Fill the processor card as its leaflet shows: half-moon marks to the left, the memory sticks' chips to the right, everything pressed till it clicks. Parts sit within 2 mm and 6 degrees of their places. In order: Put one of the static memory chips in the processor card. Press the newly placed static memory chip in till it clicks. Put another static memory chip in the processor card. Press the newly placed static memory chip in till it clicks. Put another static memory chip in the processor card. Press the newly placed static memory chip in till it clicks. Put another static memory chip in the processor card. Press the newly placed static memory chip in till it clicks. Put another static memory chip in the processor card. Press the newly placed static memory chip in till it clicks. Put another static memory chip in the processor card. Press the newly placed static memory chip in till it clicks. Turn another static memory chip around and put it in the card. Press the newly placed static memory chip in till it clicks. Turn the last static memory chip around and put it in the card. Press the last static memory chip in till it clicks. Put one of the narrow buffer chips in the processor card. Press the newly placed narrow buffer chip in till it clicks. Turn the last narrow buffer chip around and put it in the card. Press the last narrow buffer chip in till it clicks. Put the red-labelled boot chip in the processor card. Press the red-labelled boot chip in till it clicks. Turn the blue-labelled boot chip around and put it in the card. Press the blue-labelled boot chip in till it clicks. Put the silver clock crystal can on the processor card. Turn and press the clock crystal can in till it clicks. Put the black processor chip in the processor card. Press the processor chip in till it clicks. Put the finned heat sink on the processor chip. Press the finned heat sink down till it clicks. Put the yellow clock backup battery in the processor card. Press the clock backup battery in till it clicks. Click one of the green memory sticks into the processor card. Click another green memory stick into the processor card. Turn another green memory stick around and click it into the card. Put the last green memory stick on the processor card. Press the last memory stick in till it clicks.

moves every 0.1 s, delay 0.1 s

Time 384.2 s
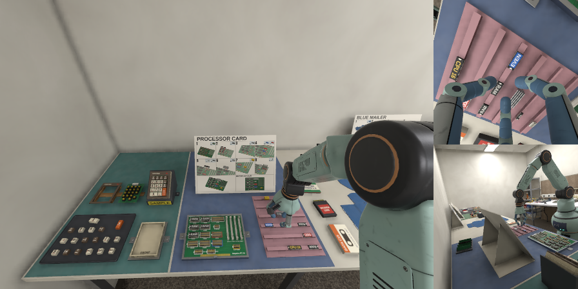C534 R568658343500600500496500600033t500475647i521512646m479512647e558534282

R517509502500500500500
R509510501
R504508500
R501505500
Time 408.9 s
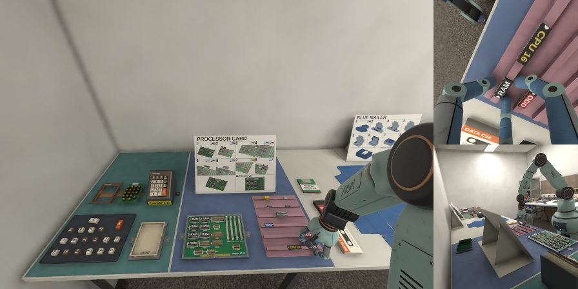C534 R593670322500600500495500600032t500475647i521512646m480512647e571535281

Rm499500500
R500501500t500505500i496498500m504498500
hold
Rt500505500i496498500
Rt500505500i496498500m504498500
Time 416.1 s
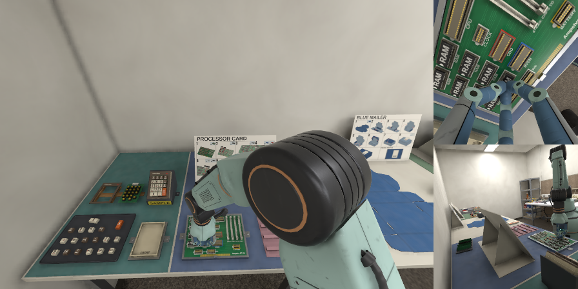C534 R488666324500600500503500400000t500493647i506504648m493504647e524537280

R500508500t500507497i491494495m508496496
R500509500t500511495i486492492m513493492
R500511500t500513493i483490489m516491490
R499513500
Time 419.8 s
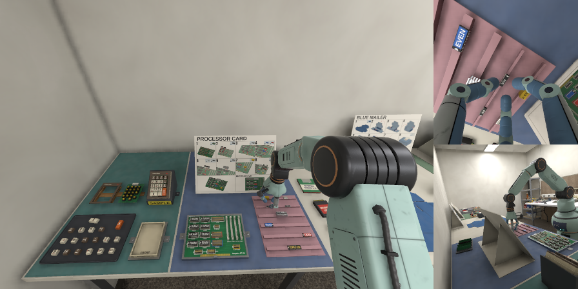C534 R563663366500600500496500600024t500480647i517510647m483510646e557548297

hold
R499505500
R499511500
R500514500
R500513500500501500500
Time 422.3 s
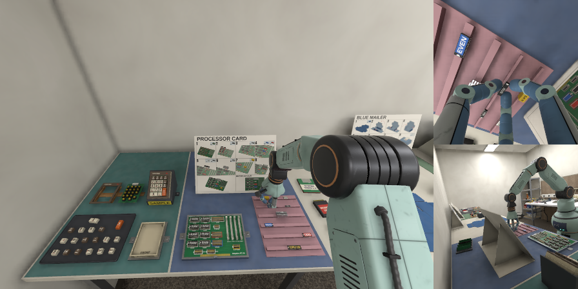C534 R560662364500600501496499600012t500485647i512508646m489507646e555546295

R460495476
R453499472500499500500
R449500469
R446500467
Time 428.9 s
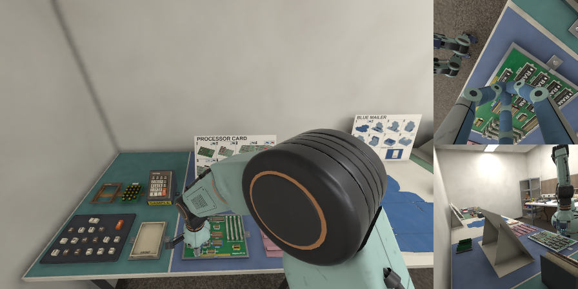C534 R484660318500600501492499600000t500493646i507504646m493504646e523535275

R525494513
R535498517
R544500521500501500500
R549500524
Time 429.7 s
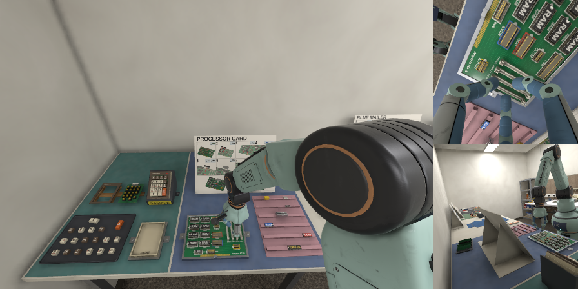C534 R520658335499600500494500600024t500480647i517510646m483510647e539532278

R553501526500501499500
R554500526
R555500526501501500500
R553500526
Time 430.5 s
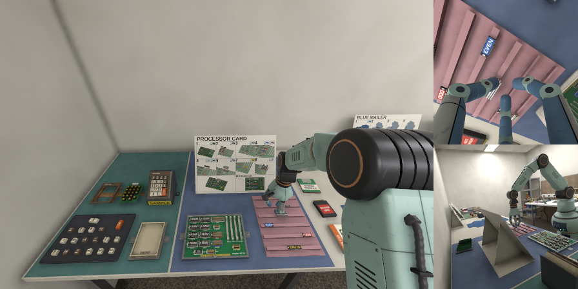C535 R568658358499600500496500600024t500480647i517510646m483510647e558541290

R538502518
R529505514
R519508510
R511510506
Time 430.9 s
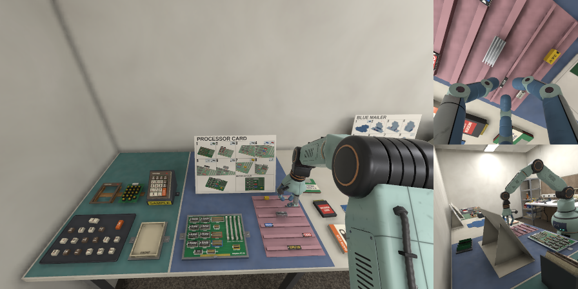C534 R583659365499600500496500600024t500480647i517510646m483510647e566547296

R506510503
R502507501501501500500
R500504500
hold
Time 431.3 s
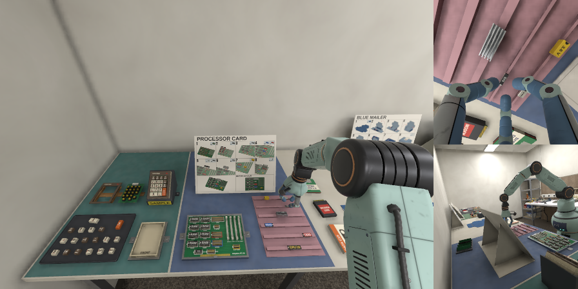C534 R585663366499600500497499600024t500480647i517510646m483510647e567550298

hold
hold
R500505500
R500511499499499499500
R500514499
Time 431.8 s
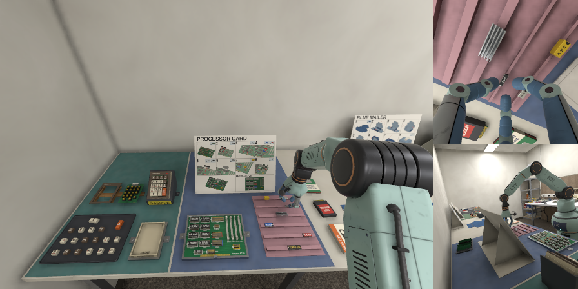C534 R585664367500600501497499600024t500480647i517510646m483510647e568551298

R499513500
R500510500
R500507500
hold
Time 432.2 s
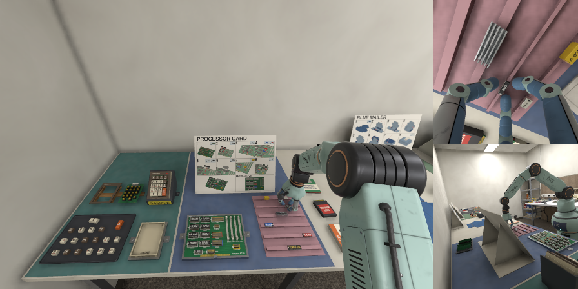C534 R585669366500600500496500600024t500480647i517510646m483510647e568554300

hold
Rt500505500i492495500m504498500
hold
Rt500505500i496498500
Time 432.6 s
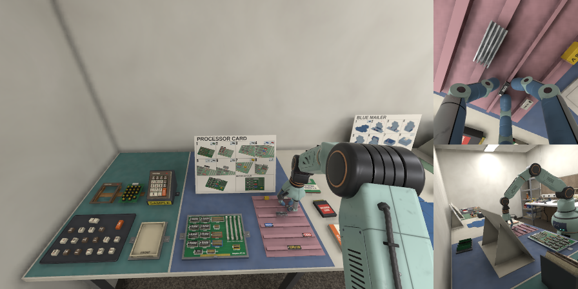C534 R585670366501600500496500600018t500482647i514508646m485509646e568554301

Rt500505500m504498500
Rt500501500i501500500m504498500
R500502500m504497500
Rt500502499i497498499m501499499
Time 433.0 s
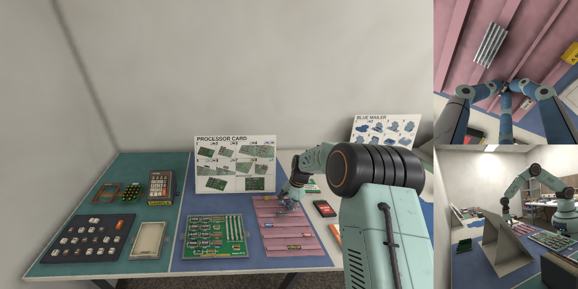C534 R585670366500600500496500600013t500485647i512508647m488507647e568554301

Rm499500499
hold
Ri499498499
hold
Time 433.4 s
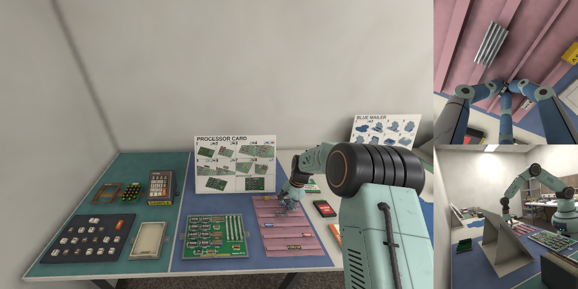C534 R585670366500600500496500600012t500485647i510507646m488508646e568554301

hold
R500497500
R500491500
R497484499500497500500
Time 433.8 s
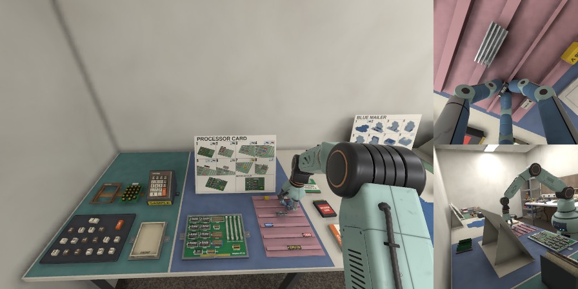C535 R585669366500600500496500600012t500485647i511507646m488508646e568554300

R493479497500493500500
R487478493500487501500
R479480488500479501500
R469487483500469500500
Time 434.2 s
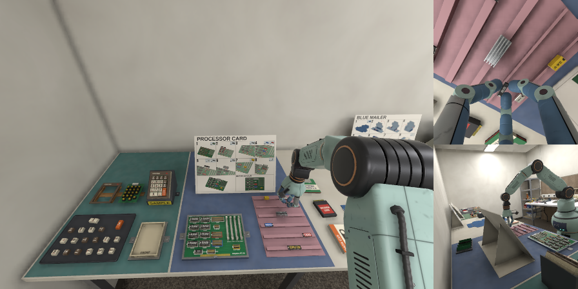C534 R581660364500600500481500598012t500485647i511507646m488508646e566548296

R461495478500461500500
R454499474500454500500
R449500471500449501500
R446500470500446501500
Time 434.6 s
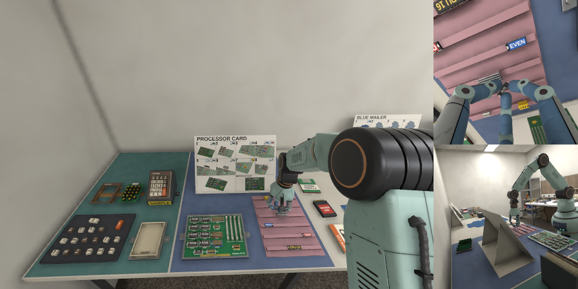C535 R563658354501600500427500568012t500485647i511507646m488508646e558540289

R446500470500446500500
R447499470500446500500
R447499470499446501500
R446500470499446501500
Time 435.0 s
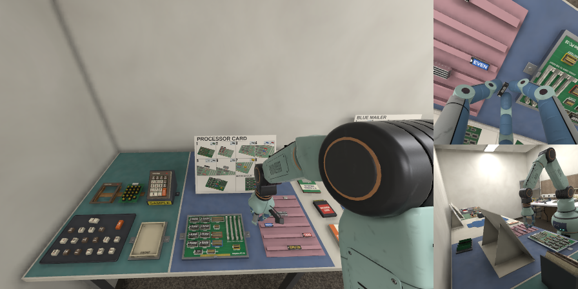C534 R539658341501600501400501493012t500485647i511507646m488508646e548533282

R447500471499447501500
R448500471499447501500
R447500470500446501500
R452500473500451501500
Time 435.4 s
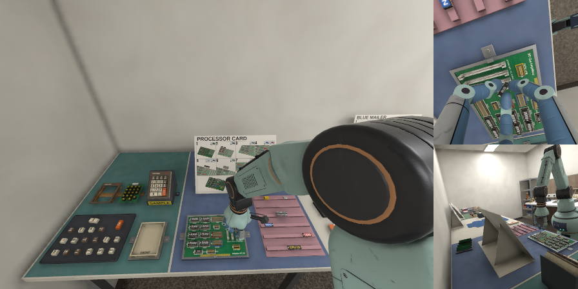C534 R516658328501600500436501423012t500485647i511507646m488508646e540530276

R457501476499457501500
R468505482499467501500
R476510487499475501500
R485511491500484501500
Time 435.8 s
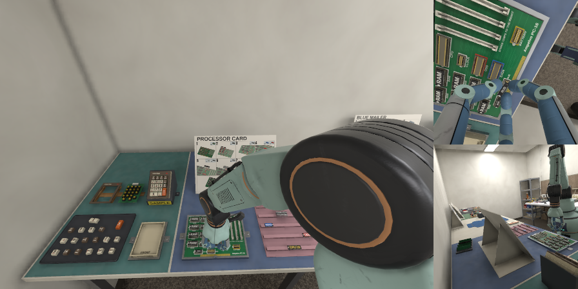C534 R499659318500600500491500400012t500485647i511507646m488508646e532530273

R491510495500491501500
R496508498
R499506500500499500500
hold
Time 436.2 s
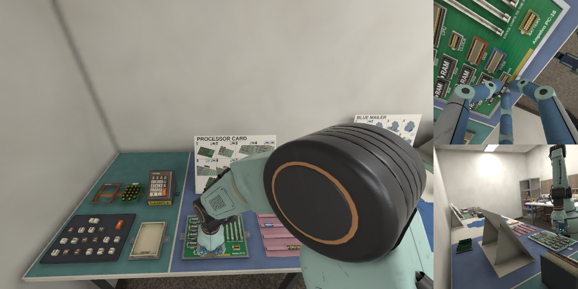C534 R495664316500600500503500400012t500485647i511507646m488508646e529532275

hold
hold
R500502500500502500500
R500505500
R500507500500502500500
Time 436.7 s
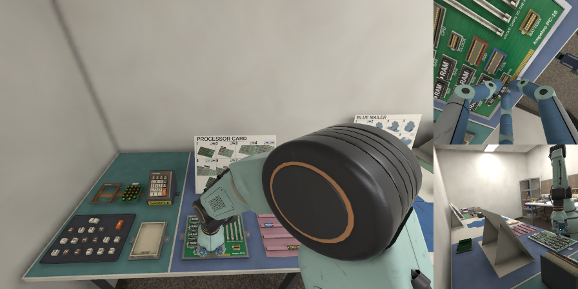C534 R495664316500600500502500400012t500485647i511507646m488508646e528533275

R500506500
R500505499
R500504500i500499500m500499500
Rt500501500
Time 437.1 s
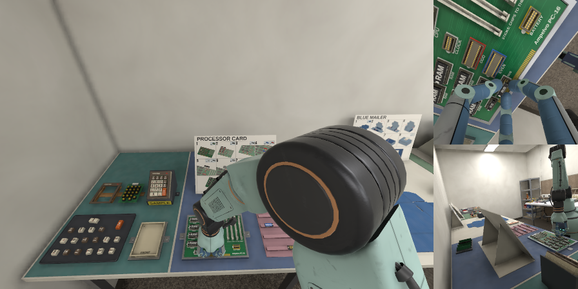C534 R495667316500600500501500400012t500485647i511507646m488508646e527534277

Rt500499500i501501500m499501500
Rt500497500i503502500m497502500
hold
Rm499501500
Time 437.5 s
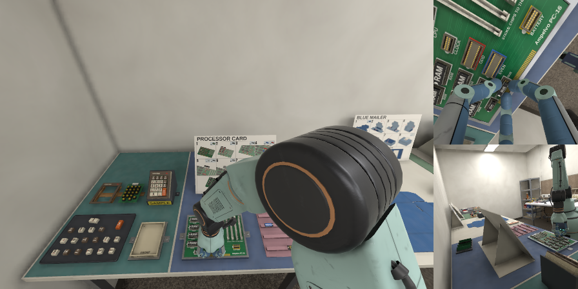C534 R495667316500600500501500400014t500484647i511507646m487509646e527534277

R500499499
R500495499i502502501m501499500
R500492500i502502501
R500494500i502501501m500499500
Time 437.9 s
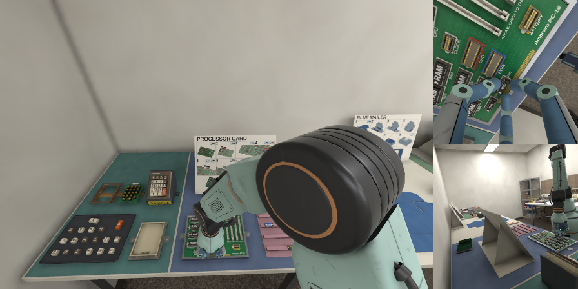C534 R495666316500600500501500400017t500482647i513508646m486509646e528534276

Rm499500500
R500500500
Ri501500500
Rt500506500i496497500m503498501
R499500501i496497500
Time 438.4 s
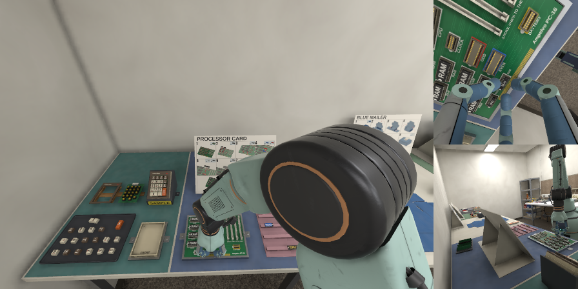C534 R495665316500600500501500400019t500482647i515509647m485509646e528533275

R498500503t500506499i496497500m504497500
Rt500506500i496497500m505497500
Rt500505500i496497500m505497500
Rt500505500i495497500m505497500
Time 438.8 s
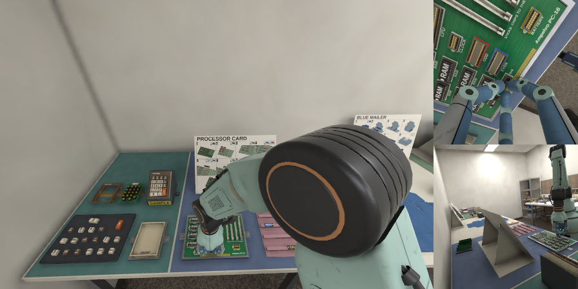C534 R495665317500600500501500400005t500491647i510506647m490506647e528533276

Rt500504500i495497500m505497500
R500503500t500502499i497499499m503498499
R500506500t500506497i494497496m506496496
R500506500i494496496m507496496
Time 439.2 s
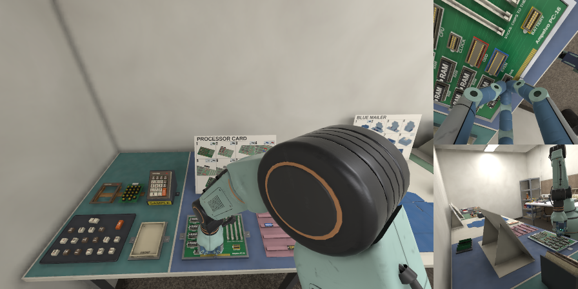C534 R495666317500600500501500400000t500493647i507504647m493504648e528534276

R500507500
R500508500
R501510500
R501511500
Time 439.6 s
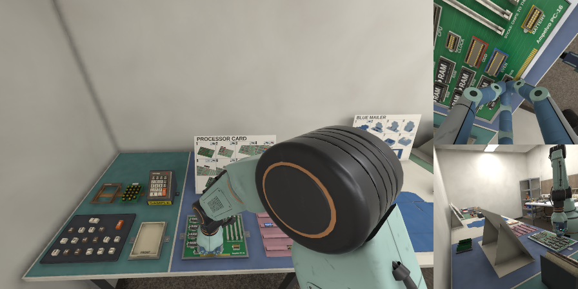C534 R494666317499600501501501400000t500493647i507503646m494503646e527534277

R501512500m506497498
Ri494498498m505498498
Rt500510496i490495495m510495495
Rt500514493i485492491m515492491
hold
R501510500
R501502500
R501493500499501499500t500512493i486492492
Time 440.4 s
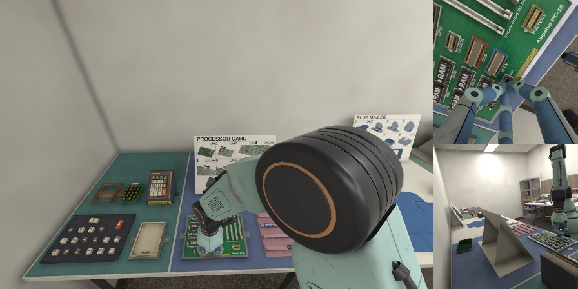C534 R494666317499600501501501400000t500494647i506504646m494504646e527534277

R503484501499503500500t500505496i493495495m508495495
R507479501500506500500t500491499i505503499m495502499
R515483502500513500500t500483500i514508500m486508500
R522490504500521500500t500484500i514508501m486509501
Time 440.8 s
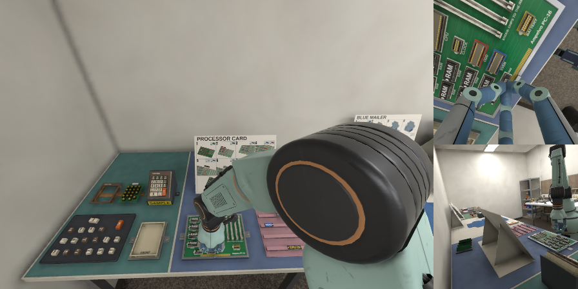C534 R496661317500600500496500400000t500492646i507504646m493504646e530531273

R533496506500530499500
R542499507500538499500t500496500
R550500508500546499500i502501500m498501500
R556500510500552499500
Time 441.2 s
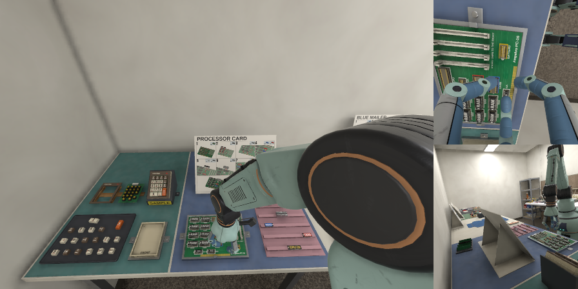C534 R510658319500600500454500411031t500476646i520512647m480512647e537528271

R558500510500553499500
R558500510500553499500
R558500509500554499500
R559500510500554499500
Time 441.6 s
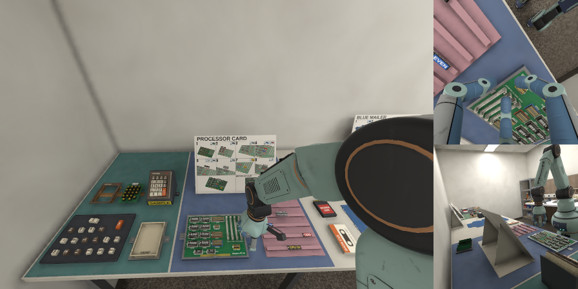C534 R535658323499600500405499470032t500476647i521512646m479512647e546527271

R558500510500553499500
R558500510500554499500
R558501510499554499500
R557501510499552499500
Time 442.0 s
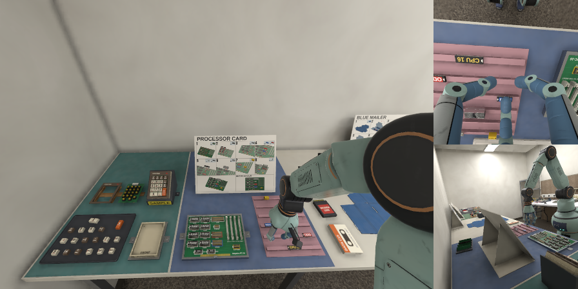C534 R561658328499600500413499550032t500476647i521512646m479512647e555528273

R553500509500548498500
R546500508500543498500
R537503506500534499500
R527507505500525499500
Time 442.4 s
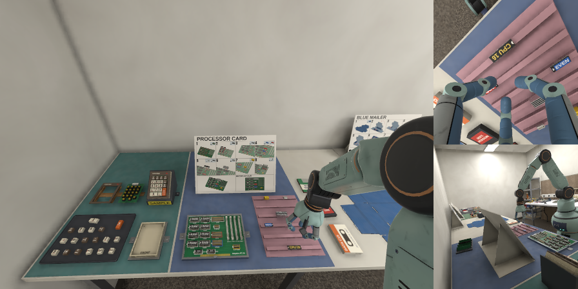C534 R584658331500600500469500595032t500476647i521512646m479512647e564531277

R517510503500516499500
R509510502500509500500
R503508500
R501505500
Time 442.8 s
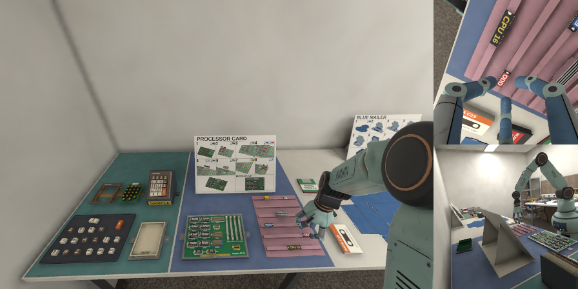C534 R592662333500600500496500600032t500476647i521512646m479512647e569534281

R500503500500500499500
hold
hold
hold
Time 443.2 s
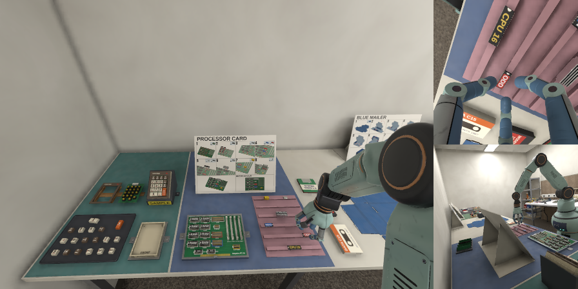C534 R593663333500600500497500600032t500476647i521512646m479512647e569535282

R500505500
R500511500
R500514500
R500513500
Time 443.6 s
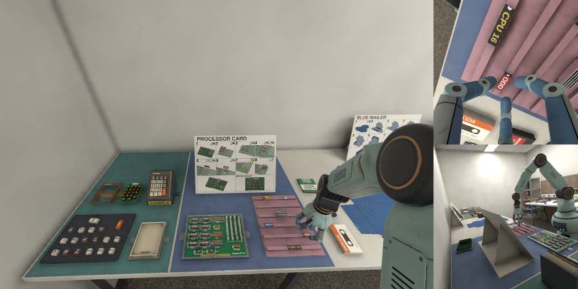C534 R593666333500600500497500600032t500476647i521512646m479512647e570536283

R500510499
R500507499
hold
hold
